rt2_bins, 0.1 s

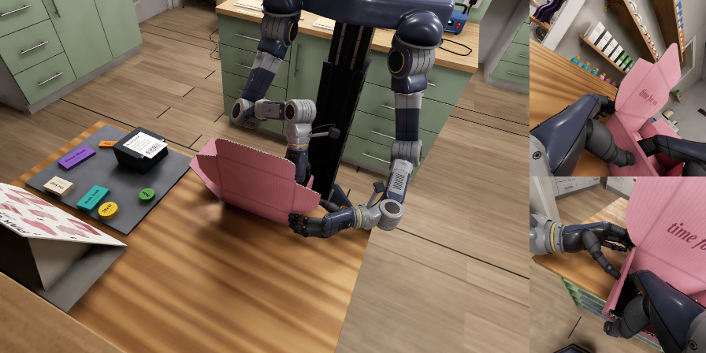R 446 57 889, -17 25 -95, 98 4 -17, 59, tips 14 9 125, 18 82 125, 4 84 125, -12 84 122, -27 86 109. L 540 82 925, -10 -99 -13, -98 12 -14, 85, tips 15 3 124, 21 -96 125, 4 -97 125, -13 -97 121, -27 -94 107. Base. Camera 1065 196 1609, -62 -27 -73, -44 90 4

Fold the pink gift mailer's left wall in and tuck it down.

0 128 128 126 128 128 128 105 129 128 128 128 128 128 128 128 128 128 128 128 128 128 128 128 128 128 128 128 128 38 128 128 128 128 128 128 128 128 128 128 128 128 128 128 128 128 128 128
